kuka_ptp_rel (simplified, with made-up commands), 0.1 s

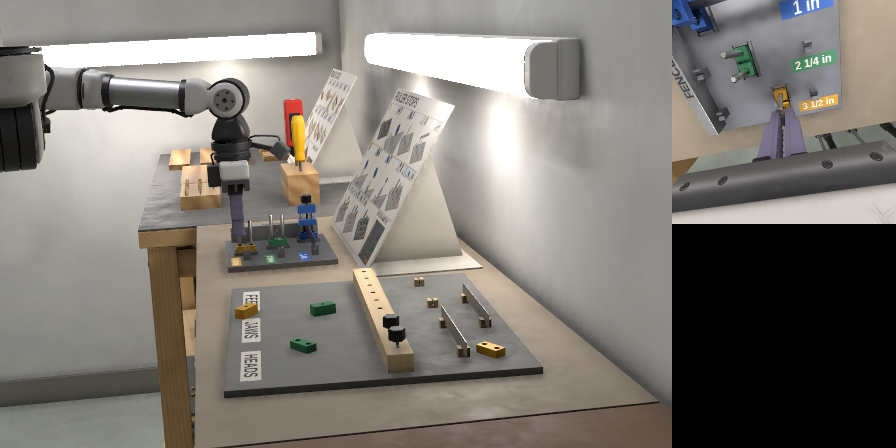R joints -103 96 94 115 86 83 -11, 551 320 59, 1 0 -100, 0 -100 0, 5. Torso joints 620. Base. Camera 511 -1314 404, 12 97 -21, 99 -14 -5

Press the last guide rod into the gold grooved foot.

PTP_REL {A1 0.07, A2 -0.10, A3 0.19, A4 -0.08, A5 0.15, A6 -0.11, A7 0.00}
GRIP(0.0)
